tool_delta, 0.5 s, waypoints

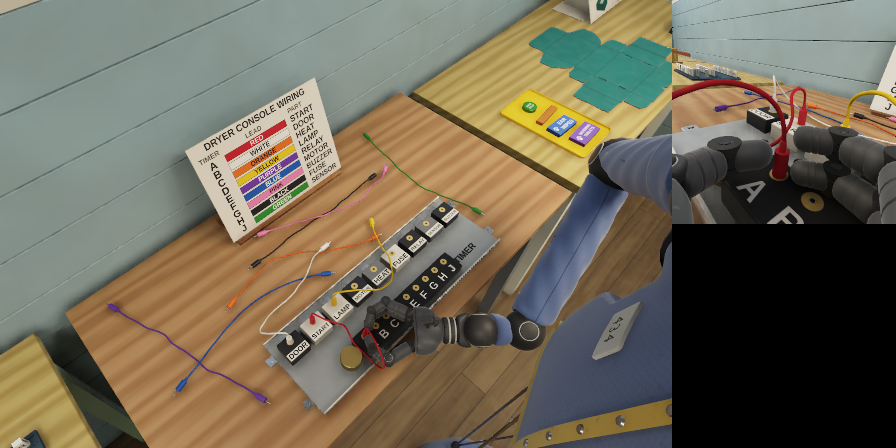R 50 973 418, -100 8 3, 3 -5 100, 15, tips 0 -21 159, 15 17 159, -15 16 159. Base. Camera 1031, -1 80 60, 100 2 0

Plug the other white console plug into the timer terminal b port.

R502500499500500500526t500488500i500513501m500515500 B500500500
